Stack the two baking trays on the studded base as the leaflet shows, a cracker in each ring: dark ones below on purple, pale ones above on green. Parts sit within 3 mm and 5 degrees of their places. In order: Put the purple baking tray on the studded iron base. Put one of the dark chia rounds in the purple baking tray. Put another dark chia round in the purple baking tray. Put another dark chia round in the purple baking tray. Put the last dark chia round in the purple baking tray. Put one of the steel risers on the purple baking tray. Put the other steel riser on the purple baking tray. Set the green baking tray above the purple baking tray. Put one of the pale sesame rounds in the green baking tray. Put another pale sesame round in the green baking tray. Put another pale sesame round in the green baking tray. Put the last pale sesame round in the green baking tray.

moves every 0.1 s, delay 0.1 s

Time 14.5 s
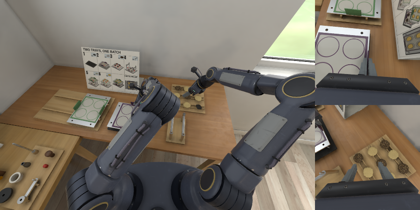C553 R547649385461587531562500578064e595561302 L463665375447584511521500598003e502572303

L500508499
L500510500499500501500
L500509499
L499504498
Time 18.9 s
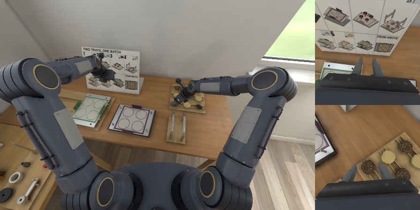C553 R530667383463588530564500577064e584566314 L428638403508587549599500483028e426551304

hold
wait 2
L501499499
L502499499
hold
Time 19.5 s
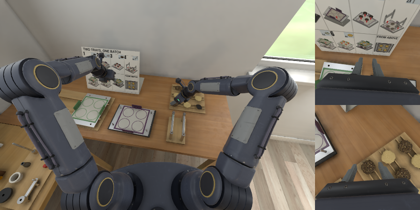C553 R530667383463588530564500577064e584566314 L428638403508587549599500483028e426551304

hold
hold
R500509499
R500518500
R501518500
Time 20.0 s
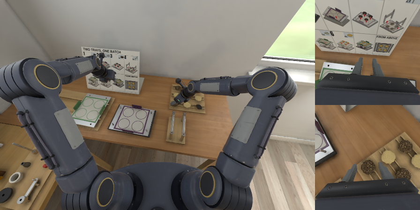C553 R530670383463588530564500577064e584568316 L428638403508587549599500483028e426551304

R501514499
R500508499
R500502499
hold
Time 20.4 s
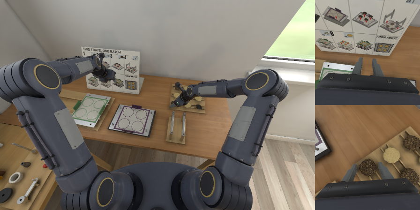C553 R530676383463588530564500577064e584570318 L428638403508587549599500483028e426551304

hold
R500499499500500500497
R500499499500500500496
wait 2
R500499499500500500497
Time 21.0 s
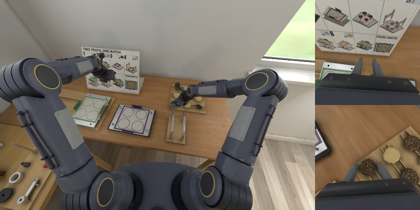C553 R530676383463588530564500577060e584570318 L428638403508587549599500483028e426551304

hold
R500499499500500500497
hold
R500500499500500500497
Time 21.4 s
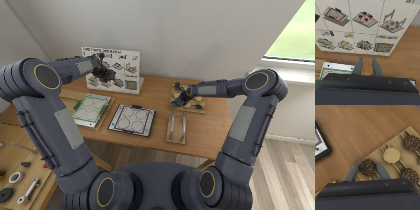C553 R530676383463588530564500577054e584570318 L428638403508587549599500483028e426551304

hold
hold
hold
hold
R500500499500500500497
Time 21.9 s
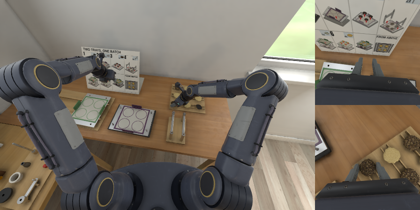C553 R530676383463588530564500577052e584570318 L428638403508587549599500483028e426551304

R500499499500500500496
hold
hold
hold
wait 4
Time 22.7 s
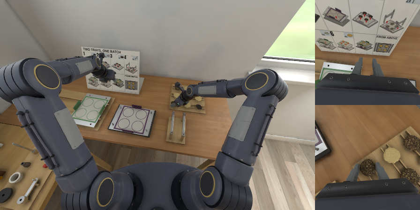C553 R530676383463588530564501577047e584570318 L428638403508587549599500483028e426551304

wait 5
R500500499500500500497
R500500499500500500509
hold
hold
R501499499500500500497
R501499499500500500509
hold
hold
hold
R500499499501500500497
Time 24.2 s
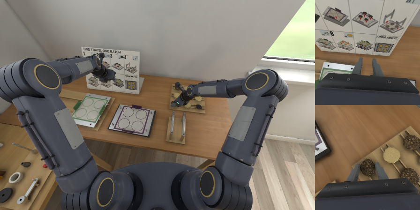C553 R530676383463588530564501577047e584570318 L428638403508587549599500483028e426551304

hold
hold
R500500499500500500509
R500500499500500500497
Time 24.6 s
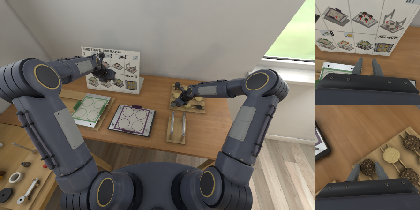C553 R530676383463588530564500577045e584570318 L428638403508587549599500483028e426551304

hold
hold
hold
hold
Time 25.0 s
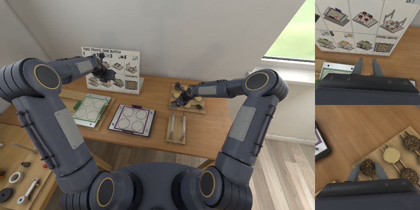C553 R530676383463588530564500577044e584570318 L428638403508587549599500483028e426551304

hold
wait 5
R497485498
R491471496
R478467489
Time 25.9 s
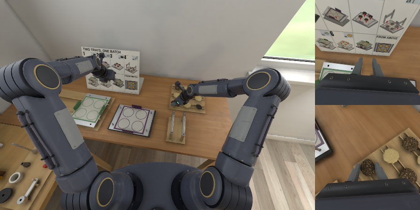C553 R528670383463588530564500577044e583566315 L428638403508587549599500483028e426551304

R465471483
R458478480
R455485478 L500500499
R453490477
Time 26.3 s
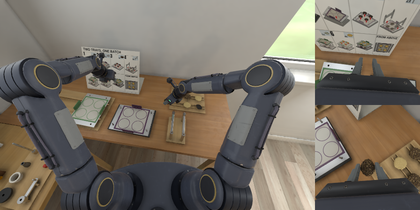C553 R511660375463588530564500577044e571556312 L429638403508587549599500483028e426551304

R453493477
R452496476
R451497476
R451499476
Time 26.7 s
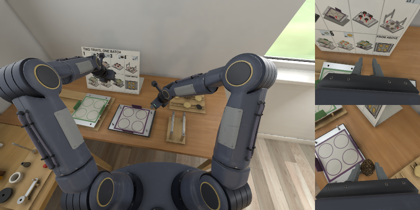C553 R493658366463588530564500577044e557552311 L429638403508587549599500483028e426551304

R452500476
R454501477
R452503477
R453506477
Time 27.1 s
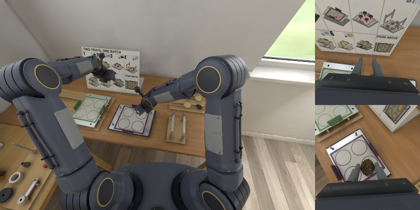C553 R469659356464588530564500577044e532549305 L429638403508587549599500483028e426551304

R453508477
R456513478
R461519480
R474522486
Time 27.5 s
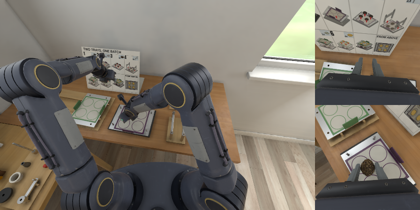C553 R450665347464588530564500577044e513554300 L429638403508587549599500483028e426551304

R488521493
R497512497
hold
R501499499
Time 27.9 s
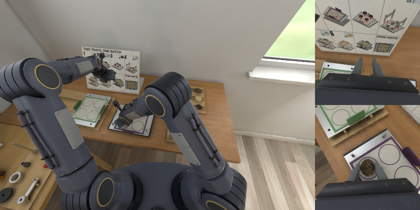C553 R446671345463588530564500577044e507557299 L429638403508587549599500483028e426551304

hold
hold
R501503500
R502506500
R502505500
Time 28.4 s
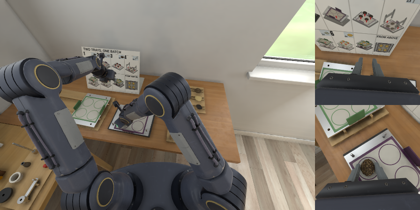C553 R446673345463588530564500577044e506558300 L429638403508587549599500483028e426551304

R501503499
R501501499
R501500499
hold
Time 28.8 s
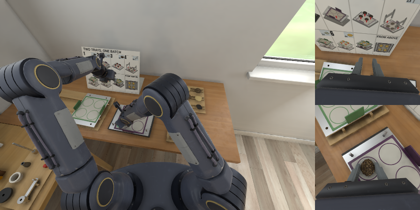C553 R447674345464588530564500577044e506559300 L429638403508587549599500483028e426551304

hold
R501499499500500500520
hold
hold
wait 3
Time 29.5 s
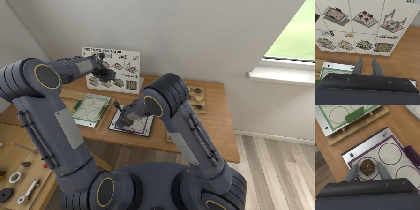C553 R447674345464588530564500577064e506559300 L429638403508587549599500483028e426551304

hold
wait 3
R509487497
R519476496500502500500
R532474502500505500500
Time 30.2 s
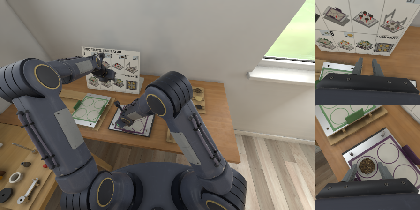C553 R450669344464588531565500576064e510554298 L429638403508587549599500483028e427551304

R542477510500509500500
R549482518500512500500
R550487521500514500500
R550491524500515500500
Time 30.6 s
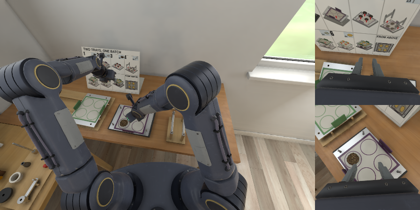C553 R470661351469588536577500564064e521547296 L429638403508587549599500483028e426551304

R549493525501515500500
R550495526501515500500
R549496526500514500500
R549497526500514500500
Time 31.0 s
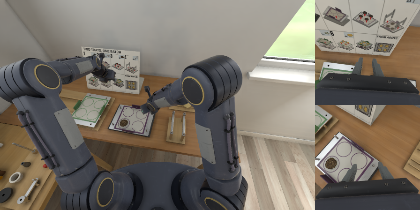C553 R488659361477588542588500548064e527545297 L429638403508587549599500483028e426551304

R549498527501515500500
R548499526501514499500
R548499526500514499500
R548500527500515500500
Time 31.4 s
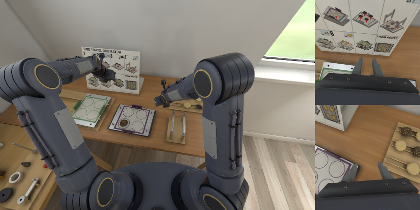C553 R512658375488588547597500526064e536545301 L429638403508587549599500483028e426551304

R549500527501515500500e518507515
R549501527501514500500e517508515
R547502526501514500500e514510515
R548504526500515500500e512512516
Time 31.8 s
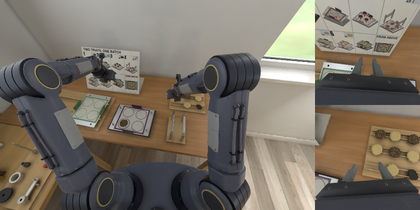C553 R530659385497587549600500507064e542548306 L429638403508587549599500483028e426551304

R548505526500514500500
R546508525501512500500
R543511523501510500500
R530515516501506500500
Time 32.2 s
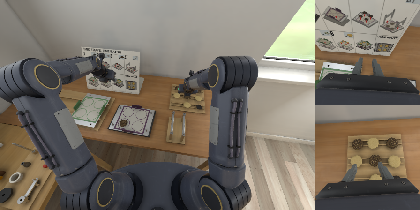C553 R553663398507587548599500485064e550555315 L429638403508587549599500483028e426551304

R518516509
R507510504
R502502500500500500500
R500499499
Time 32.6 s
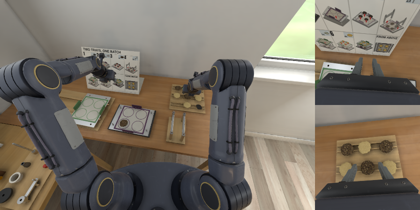C553 R557668401508587548599500483064e552559318 L429638403508587549599500483028e426551304

hold
hold
hold
R500508499
R499516499
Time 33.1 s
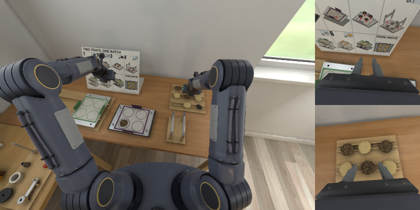C553 R557669401508587548599500483064e551560319 L429638403508587549599500483028e426551304

R499518499
R500514499
R500508498
hold
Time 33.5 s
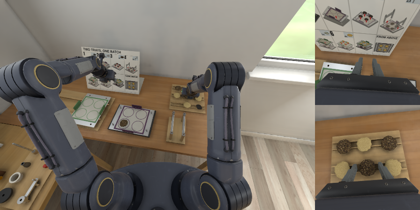C553 R557676401508587548599500483064e550564322 L429638403508587549599500483028e426551304

R500499499
hold
R500499499500500500497
R500499499500500500496
hold
R500499499500500500497
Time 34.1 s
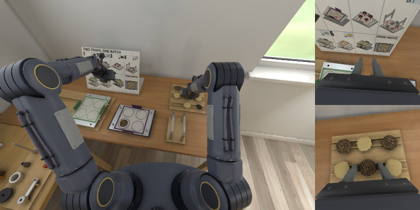C553 R557676401508587548599500483060e550564322 L429638403508587549599500483028e426551304

hold
R501499499500500500497
hold
R500499499500500500497
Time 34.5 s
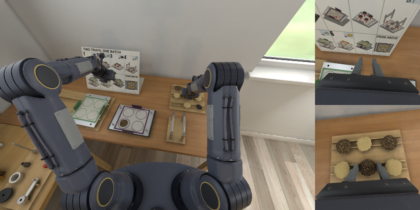C553 R557676401508587548599500483054e550564322 L429638403508587549599500483028e426551304

hold
R500500499501500500497
hold
hold
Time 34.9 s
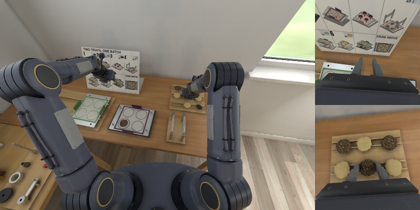C553 R557676401508587549599500483049e550564322 L429638403508587549599500483028e426551304

hold
hold
R500500499500500500497
R500499499500500500496
hold
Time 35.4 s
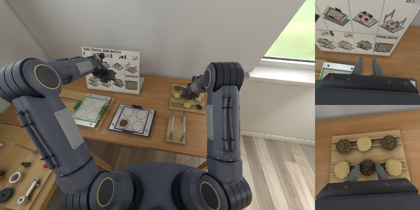C553 R557676401508587549599500483045e550564322 L429638403508587549599500483028e426551304

hold
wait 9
R496485498
R490471496
R475467491500499500500
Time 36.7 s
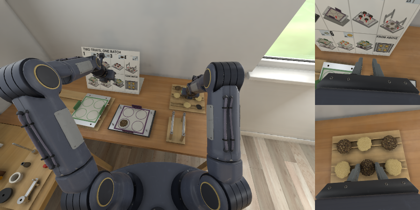C553 R555671400508587549599500483045e549560318 L428638403508587549599500483028e426551304

R461473486
R452480483500498500500
R450487482500497500500
R448491482500497500500
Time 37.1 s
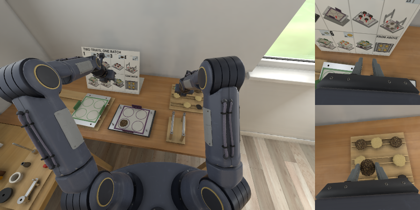C553 R538661395507587549599500486045e536553310 L429638403508587549599500483028e426551304

R449494482500498500500
R447495482500497500500
R449497482500497500500
R448498482500497500500
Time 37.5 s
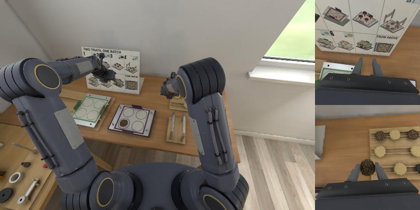C553 R515659387505587549600500490045e520552303 L429638403508587549599500483028e426551304

R448499482500497500500
R447500482500497500500
R448501481500498500500
R448502481500497500500
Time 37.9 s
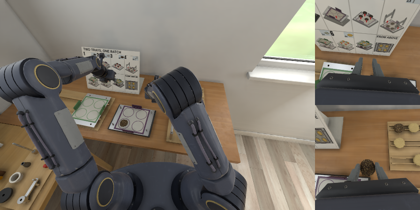C553 R492659380503587549600500494045e506555295 L429638403508587549599500483028e426551304

R449503482500497500500
R448506482500497501500
R448509482500497501500
R452513483
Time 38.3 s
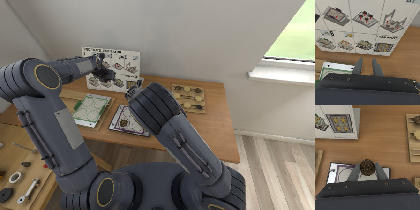C553 R469661372501587549600500498045e495561288 L429638403508587549599500483028e426551304

R457517484500498500500
R470521489
R485521494
R495513497
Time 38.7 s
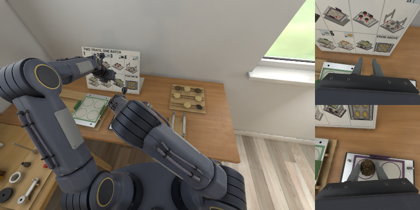C553 R453669367500587549600499500045e486570286 L429638403508587549599500483028e427551304

hold
R501499499
hold
hold
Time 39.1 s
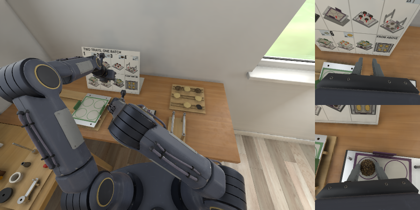C553 R452672367500587549600500500045e485571286 L429638403508587549599500483028e427551304

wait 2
R501502499
R501504499
R501504499
R501502500
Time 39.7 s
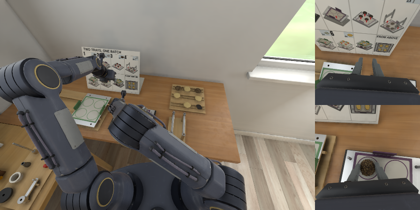C553 R452673367500587549600500500045e485572286 L429638403508587549599500483028e427551304

R501501500
R501500499
hold
hold
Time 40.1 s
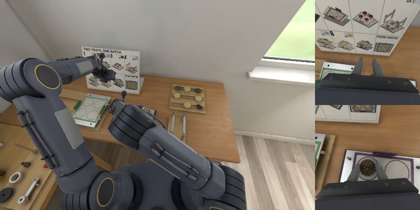C553 R452674367500587549600500500045e485573287 L429638403508587549599500483028e427551304

R501499499500500500519
hold
hold
hold
hold
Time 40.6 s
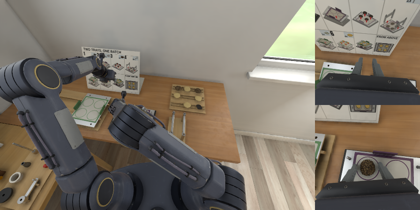C553 R452674367500587549600500500064e485573287 L429638403508587549599500483028e427551304

hold
R500494497500492500500
R499490495499484500500
R499492496499478499500
R499496498499475499500
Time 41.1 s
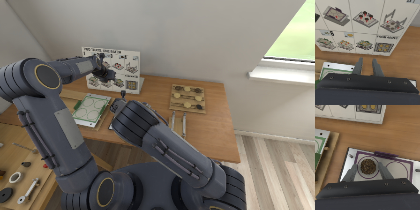C553 R452671366493587548599500516064e491567290 L429638403508587549599500483028e427551304

R499497499499473499500
R499498500498473499500
R499499500498473499500
R499498500499472499500
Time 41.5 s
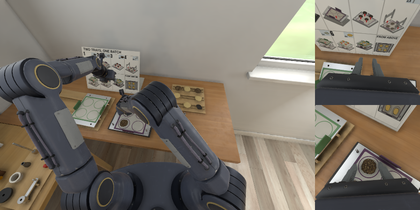C553 R451671365478589541587498550064e501563300 L429638403508587549599500483028e427551304

R499498499499472499500
R500499500499473499500
R500500500499473499500
R500500499498473499500
